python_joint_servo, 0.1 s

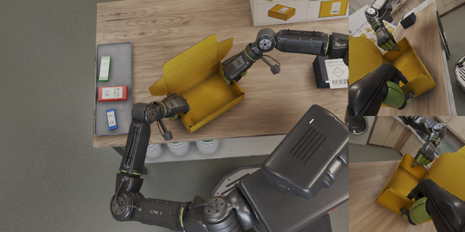R joints 71 43 -83 93 111 -52 -54, 460 -82 907, 1 15 -99, 0 99 15, 2, tips 15 32 124, 17 50 123, 7 46 60, -11 43 56, -22 42 51. L joints 47 48 -49 102 92 -70 -44, 441 144 914, 2 -7 -100, -11 99 -7, 7, tips 19 -32 123, 15 -63 125, 7 -46 62, -10 -43 56, -22 -42 51. Torso joints 437. Base. Camera 9 262 2179, 33 -7 -94, -47 -88 -10
right.servo_j([1.238, 0.759, -1.454, 1.631, 1.935, -0.906, -0.946])
right.gripper.move(0.002)
right.move_thumb(0.015, 0.032, 0.124)
right.move_index(0.017, 0.050, 0.123)
right.move_middle(0.007, 0.046, 0.060)
right.move_ring(-0.011, 0.043, 0.056)
right.move_little(-0.022, 0.042, 0.051)
left.servo_j([0.829, 0.829, -0.863, 1.780, 1.600, -1.228, -0.770])
left.gripper.move(0.007)
left.move_thumb(0.019, -0.032, 0.123)
left.move_index(0.015, -0.063, 0.125)
left.move_middle(0.007, -0.046, 0.062)
left.move_ring(-0.010, -0.043, 0.056)
left.move_little(-0.022, -0.042, 0.051)
torso.move(0.437)
base.move(0.000, 0.000, 0.000)

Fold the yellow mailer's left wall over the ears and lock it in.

right.servo_j([1.210, 0.750, -1.460, 1.610, 1.942, -0.898, -0.973])
right.gripper.move(0.000)
right.move_thumb(0.017, 0.052, 0.117)
right.move_index(0.019, 0.039, 0.118)
right.move_middle(0.006, 0.045, 0.063)
right.move_ring(-0.011, 0.043, 0.057)
left.servo_j([0.829, 0.828, -0.866, 1.769, 1.602, -1.236, -0.775])
left.move_thumb(0.018, -0.032, 0.123)
left.move_index(0.015, -0.060, 0.124)
left.move_middle(0.007, -0.045, 0.063)
left.move_ring(-0.011, -0.043, 0.056)
left.move_little(-0.021, -0.041, 0.051)
